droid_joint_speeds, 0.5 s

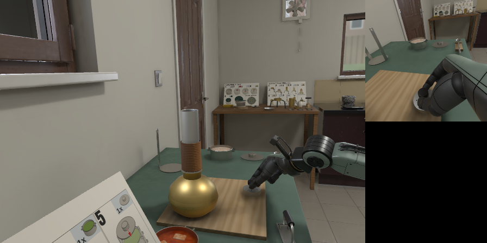R joints 10 -3 103 -32 -55 97, 617 -164 52, 68 7 -73, 11 -99 0, 8, tips 19 37 148, 21 75 150, 8 53 80, -13 49 71. Torso joints 720. Camera 485 672 426, 41 -89 -19, -91 -41 -5

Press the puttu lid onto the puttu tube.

[-0.12, 0.13, 0.28, 0.03, -0.41, -0.13, 1.00, 0.000, 0.000, 0.000, 0.002, -0.002, 0.000, 0.000, 0.002, -0.004, 0.000, 0.003, -0.005, 0.000]
